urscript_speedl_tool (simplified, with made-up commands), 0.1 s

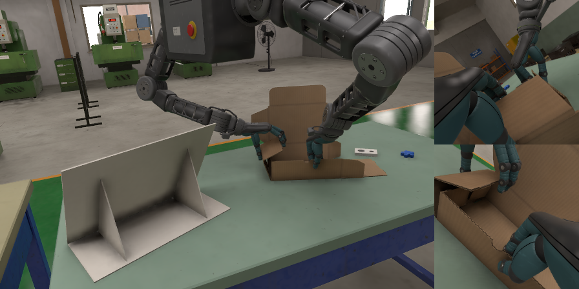R 301 463 997, 0 100 0, -16 0 99, 0, tips 16 40 123, 20 52 125, 5 50 123, -12 48 122. L 179 432 1088, 53 85 -3, -85 53 5, 82, tips 15 14 122, 21 -83 125, 4 -84 125, -13 -84 122. Base. Camera 521, -2 35 94, 100 7 0

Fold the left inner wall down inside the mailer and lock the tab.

right: speedl(in_tool([0.000, 0.000, 0.000, 0.00, 0.00, 0.00]), a=5)
right: rq_move(255)
right: set_thumb([0.000, 0.000, 0.000])
right: set_index([0.000, 0.000, 0.000])
right: set_middle([0.000, 0.000, 0.000])
right: set_ring([0.000, 0.000, 0.000])
left: speedl(in_tool([-0.004, -0.006, 0.024, -0.57, -0.04, -0.02]), a=5)
left: rq_move(67)
left: set_thumb([0.000, 0.000, 0.000])
left: set_index([0.000, 0.000, 0.000])
left: set_middle([0.000, 0.000, 0.000])
left: set_ring([0.000, 0.000, 0.000])
set_base([0.000, 0.000, 0.00])
